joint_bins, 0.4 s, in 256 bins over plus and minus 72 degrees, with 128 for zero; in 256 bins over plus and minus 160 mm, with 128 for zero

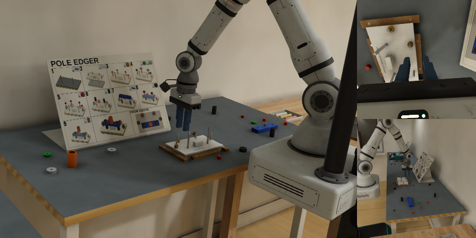R joints -21 28 122 0 30 117, 467 160 72, 0 0 -100, 100 -10 0, 26. Torso joints 510. Base. Camera -563 1262 614, 65 -68 -33, -70 -71 8

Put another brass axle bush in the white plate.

146 131 125 128 128 110 62 128 128 128 128
